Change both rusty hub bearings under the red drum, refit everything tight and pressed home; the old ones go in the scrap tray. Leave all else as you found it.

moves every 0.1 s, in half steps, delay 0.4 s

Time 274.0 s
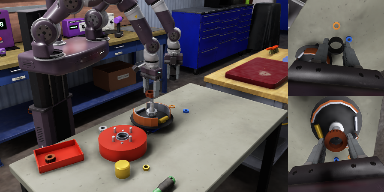C523 R506624544500600500430500571054e464508537 L537623594500600500599500486037e495510602

R424514427499516502500 L446496416
R422518430499516502500 L446496416
R419520433498518500500 L446498418
R415520436498520500500 L446498418
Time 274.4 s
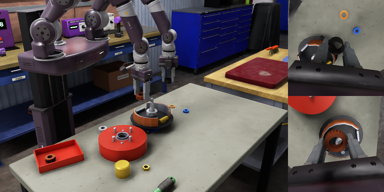C523 R492624528501600501437500578054e460503526 L528623579500600501599500486037e490508592

R414520440498518500500 L449500423
R412518440498518500500 L458506436
R409518445500520500500 L470514451
R409518451500520502500 L483522473
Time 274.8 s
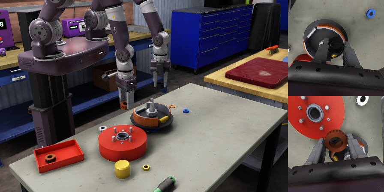C523 R475628513501600501448500586054e456503515 L517623560500600501599500486037e483508581

R409516453500518502500 L491522490
R408516456498518500500 L498510499
R404516459498518500500 L499502502
R402516459499518502500
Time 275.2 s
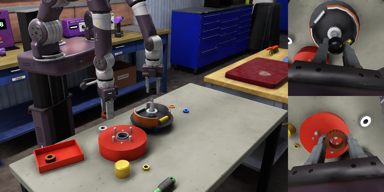C523 R456632500501600501461500592054e449506500 L509625547500600501599500486037e480511574

R402516459499516502500
R403516461499516502500
R405516463498516500500
R410516465498514500500
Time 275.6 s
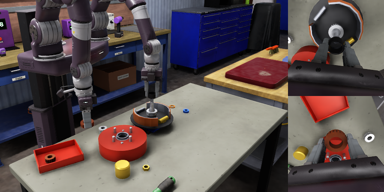C523 R435636489501600501474499597054e435510484 L508628546500600500599500486037e480512573

R419512471499510502500
R440508481499508502500
R462504488
R485502495500502502500
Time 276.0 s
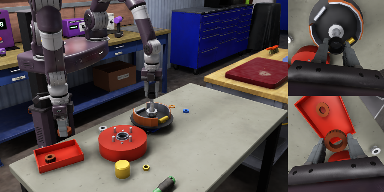C523 R414640480502600501486500599054e413514471 L508628546500600500599500486037e480512573

hold
L499498502
hold
Re498502474
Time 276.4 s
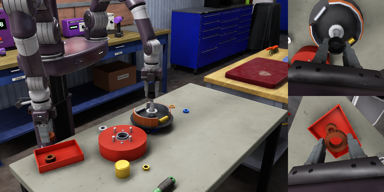C523 R403642476501600500491500600054e403515468 L508628546500600500599500486037e480513573

Re500504475 Le498500500
R499498502 L499498504
L499498506
hold
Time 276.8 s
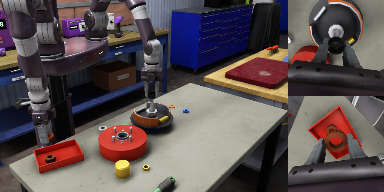C523 R403642476500600500491500600054e403515467 L508628546500600500599500486037e480512573

hold
hold
R521510510 L500506502
R545526518 L502514501
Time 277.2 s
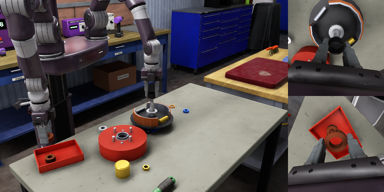C523 R403642476500600501491499600054e403516465 L508628547500600500599500486037e480512573

R558540521500498500500 L502520501
R560550521498496500500 L501526504
R543558519 L499538504
R521558512500498498500 L499548502
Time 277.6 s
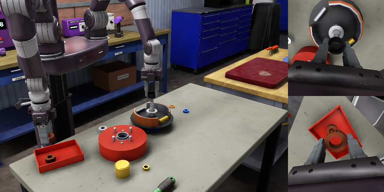C523 R406644477500600500491500600054e410519465 L508629547500600500599500486037e481514573

R505548505 L496550501
R500536502 L497544503
R499524502 L499534502
R499514504 L499524504
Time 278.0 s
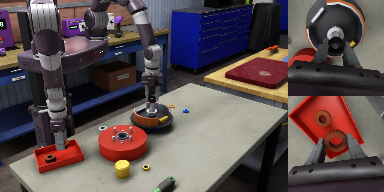C523 R417656480499600500490500599054e423533465 L509636547500600500599500486037e483520571

L499510504
hold
R500498502
hold
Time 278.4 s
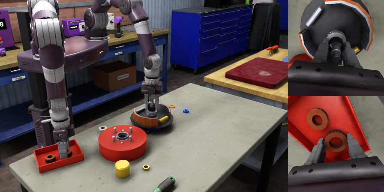C523 R418664480500600500489500599054e424539464 L508646547500600500599500486037e485527569

hold
R500500502500500500510 L499506504500500500510
R500500502500500500509 L499506504500500500509
L500502502
hold
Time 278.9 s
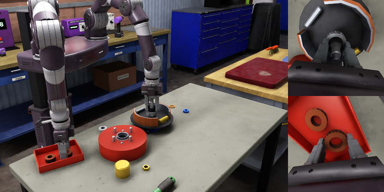C523 R418664481500600500489500599054e424539464 L509646547500600500599500486037e485527569

R497484503 L499482502
R497464503 L499460502
R503446503502496500500 L499436502
R510434506507492503500 L499418502
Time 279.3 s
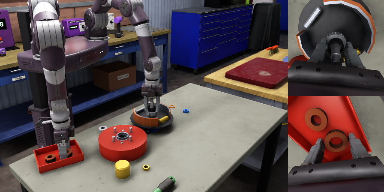C523 R418665481500600500489500599063e424540464 L509647547500600500599500486046e485528569

R527434508509484504500 L493422496500504502500
R549440509512476506500 L485442481503510503500
R564448510510470506500 L476464460503518505500
R569456506505468503500 L463486437499526506500
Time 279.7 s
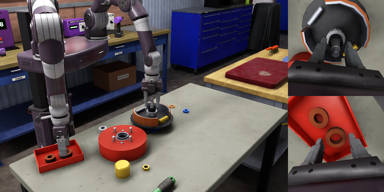C523 R418656481500600501487499599063e424528466 L509637547500600500599500486046e482517572

R571466506502466500500 L453502423492532508500
R569476506502466500500 L451514421486534509500
R571486506503468497500 L454522425481534508500
R571494506504470493500 L458530434482534504500
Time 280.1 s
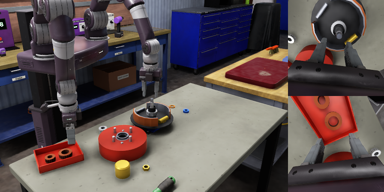C523 R430644482494600507469492595063e437515476 L505626540498600501597502476046e477513568

R574498508507472486500 L461532437486532501500
R582498510507472478500 L460534433490530500500
R582496510506474472500 L460534433493528497500
R565496507501482477500 L467528448495520497500
